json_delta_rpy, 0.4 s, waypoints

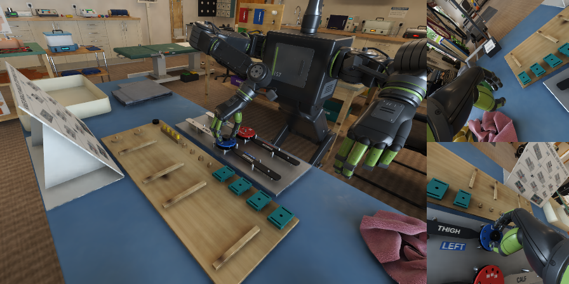R 455 27 63, 0 -1 -100, 95 -33 1, 32, tips 15 23 124, 24 70 125, 6 70 125, -10 40 66, -21 39 60. L 479 392 181, 0 1 -100, -100 -1 0, 24, tips 15 -27 125, 24 -67 125, 6 -67 125, -10 -40 66, -21 -39 60. Base. Camera 906 456 440, -57 -62 -55, -76 65 4

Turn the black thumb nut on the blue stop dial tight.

{"right": {"position": {"x": 0.7, "y": -1.3, "z": -1.9}, "rotation": {"roll": 0.2, "pitch": 0.4, "yaw": 48.8}, "grip": 0.25, "thumb": {"thumb_x": 0.0, "thumb_y": 4.0, "thumb_z": 0.0}, "index": {"index_x": 0.0, "index_y": -4.0, "index_z": 0.0}, "middle": {"middle_x": 1.0, "middle_y": -4.0, "middle_z": 0.0}, "ring": {"ring_x": -0.1, "ring_y": 0.2, "ring_z": -0.5}, "little": {"little_x": -0.3, "little_y": -0.1, "little_z": -1.0}}, "left": {"position": {"x": 0.5, "y": 0.1, "z": -0.2}, "thumb": {"thumb_x": 0.1, "thumb_y": 0.8, "thumb_z": -0.3}, "index": {"index_x": 0.2, "index_y": 0.0, "index_z": 0.2}, "middle": {"middle_x": 0.0, "middle_y": -1.1, "middle_z": -0.2}, "ring": {"ring_x": -0.1, "ring_y": -0.3, "ring_z": -0.1}, "little": {"little_x": -0.2, "little_y": -0.1, "little_z": -0.3}}, "base": {"forward": 0.9, "left": 0.0, "turn_left": 0.0}}
